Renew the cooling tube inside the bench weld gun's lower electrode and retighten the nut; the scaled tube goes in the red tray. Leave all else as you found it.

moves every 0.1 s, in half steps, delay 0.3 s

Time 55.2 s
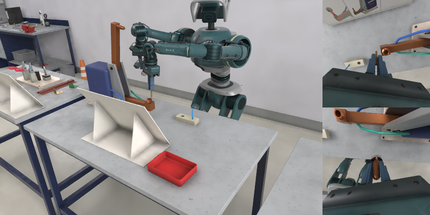C526 R465622634500600500406500535019e455578709 L480633571491599493453502588007e559583551

L551520405487488515500e583508468
L549518406485488515500
L547518404485486515500
L543520403485486515500
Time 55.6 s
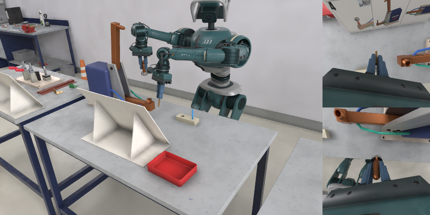C526 R465623634500600500406500535019e455578709 L490637550481596481445505583007e577585542

L538520400485488517500
L536520398485488517500e562516493
L529520398485486517500
L525522395483486516500
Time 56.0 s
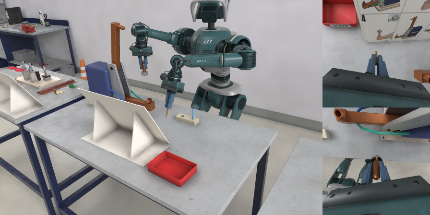C526 R465622634500600500406500535019e455578709 L500642529472591469436507577007e592590538

L520524393485488515500
L516524394485488517500
L510522394483486518500
L504524393483486518500e494520499
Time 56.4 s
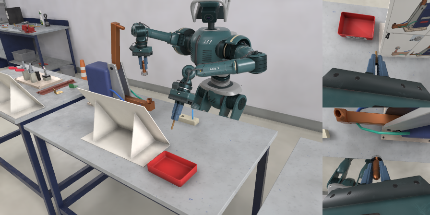C526 R465622634500600500406500535019e455578709 L505646507464583456429506570007e600594538

L500524394485488517500e479518498
L496524396485488517500
L493520408487490515500
L491516428488492513500
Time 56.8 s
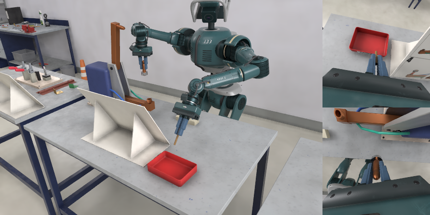C526 R465622634500600500406500535019e455578709 L507652484459572444422504562007e599599537

L492510455491494508500
L496504480
hold
hold
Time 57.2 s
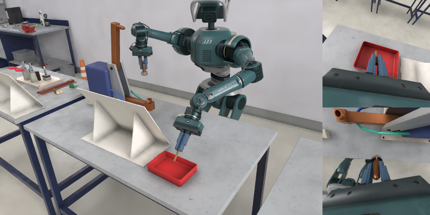C526 R465622634500600500406500535019e455578709 L506656466456563436418501557007e593604538

hold
L494516491
L488534482
L486544481
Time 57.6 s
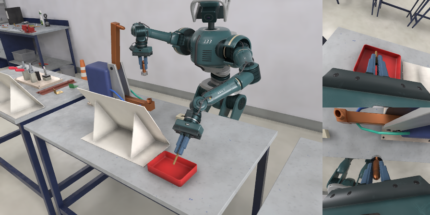C526 R465622634500600500406500535019e455578709 L505656464456562435417501556007e592604538

L490542484
L494538489
L497532495
L500520498
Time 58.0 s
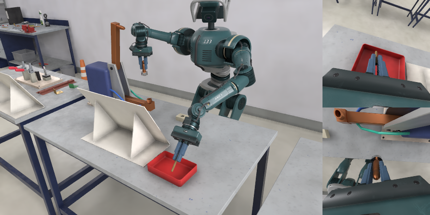C526 R465622634500600500406500535019e455578709 L503665461456563435417500556007e585609539

hold
hold
hold
L500500500500500502523
